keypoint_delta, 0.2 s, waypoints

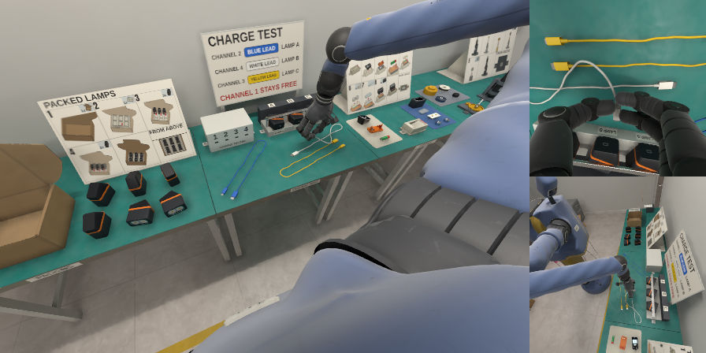R 197 562 698, -5 99 15, -87 3 -50, 1, tips 0 -15 159, 15 6 159, -15 13 160. Base. Camera 617, 0 77 64, 100 0 0

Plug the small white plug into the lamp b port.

R495506506503500500509500508t500505497i500498499m500495498 B500500500
